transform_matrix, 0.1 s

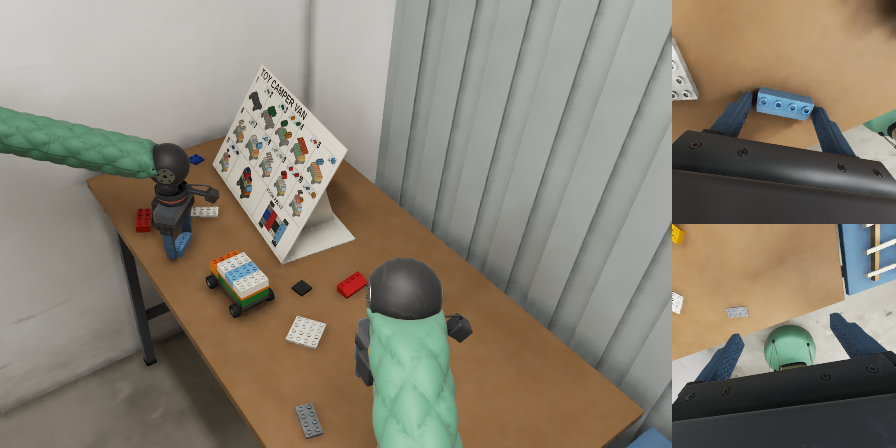R 732 -105 255, 0 0 -100, 0 -100 0, 110. L 631 583 20, 0 0 -100, -63 -78 0, 78. Base. Camera 407 -499 993, 38 66 -65, 89 -46 5
right matrix: 1.000 0.000 -0.002 0.732 0.000 -1.000 -0.002 -0.105 -0.002 0.002 -1.000 0.255; gripper: 0.110
left matrix: 0.777 -0.629 0.001 0.631 -0.629 -0.777 -0.003 0.583 0.002 0.001 -1.000 0.020; gripper: 0.078
base: 0.000 0.000 0.000

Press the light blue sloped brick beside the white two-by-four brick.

left matrix: 0.777 -0.629 0.001 0.631 -0.629 -0.777 -0.003 0.583 0.003 0.001 -1.000 0.019; gripper: 0.041
